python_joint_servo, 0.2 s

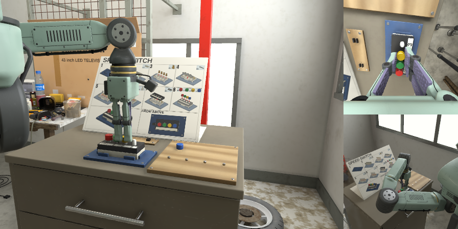R joints -73 103 75 128 71 94 17, 581 37 58, 0 0 -100, -96 -26 0, 18. Torso joints 577. Base. Camera 81 -338 246, 88 42 -22, 44 -90 1
arm.servo_j([-1.268, 1.789, 1.309, 2.240, 1.239, 1.635, 0.292])
arm.gripper.move(0.018)
torso.move(0.577)
base.move(0.000, 0.000, 0.000)

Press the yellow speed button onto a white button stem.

arm.servo_j([-1.269, 1.789, 1.308, 2.242, 1.239, 1.634, 0.291])
arm.gripper.move(0.033)
